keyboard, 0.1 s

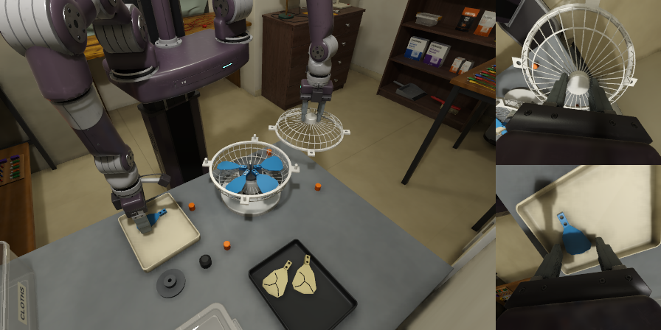R -302 598 438, 0 100 1, 41 1 -91, 64. L 206 485 769, -1 100 0, 99 1 -11, 41. Base. Camera 632, -1 68 74, 100 2 0

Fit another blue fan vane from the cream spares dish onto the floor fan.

R> f6 L> x10
